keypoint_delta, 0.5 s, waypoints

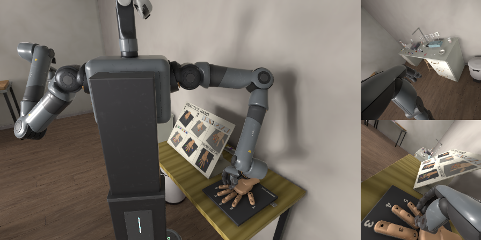R 235 671 724, -4 100 9, -37 -10 92, 16, tips 16 33 122, 25 66 125, 6 66 124, -13 40 66. L -666 277 1028, 0 100 0, 10 0 -99, 96, tips 17 13 122, 29 -106 123, 6 -107 125, -18 -107 121. Base. Camera 716, 0 42 91, 100 0 0

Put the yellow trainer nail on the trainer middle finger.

R500465504501502494493498513t501492502i500500500m500500500r500500500 L504498501499500499499500499 B500500500
